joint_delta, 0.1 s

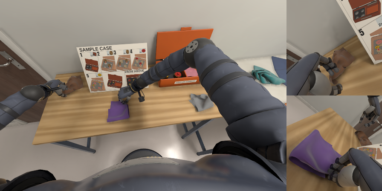R joints 86 3 -142 72 18 18 67, 490 63 868, 0 11 -99, 0 99 11, 0, tips 16 40 125, 24 52 126, 7 49 127, -10 40 60, -21 40 54. L joints 30 68 -49 101 30 -46 57, 556 409 963, 14 2 -99, -98 -17 -14, 28, tips 15 -25 124, 24 -68 126, 6 -68 125, -10 -40 66, -21 -39 60. Torso joints 828. Base. Head -8 58. Camera 118 -9 1525, 52 -7 -85, -14 -99 0

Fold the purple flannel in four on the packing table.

R494518517511497497483501t502526489i497489495m497486492r500501497l500500499 L500500500501500499500501t500501500i500500500m500499500r500500500l500500499 B500500500
